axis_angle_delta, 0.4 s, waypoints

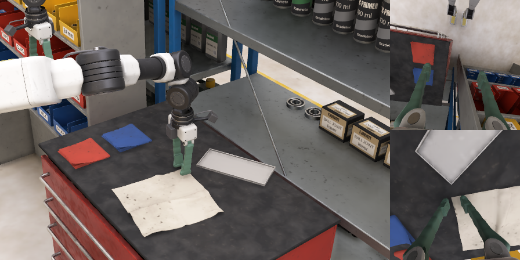R 658 -428 17, 1 0 -100, -16 -99 0, 30. L 434 -2 227, 0 0 -100, 0 100 0, 124. Camera -195 -1588 1043, 52 67 -53, 80 -60 2

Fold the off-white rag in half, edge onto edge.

right position: 0.0 0.0 -0.6; gripper: 0.0
left position: 0.0 0.0 0.0
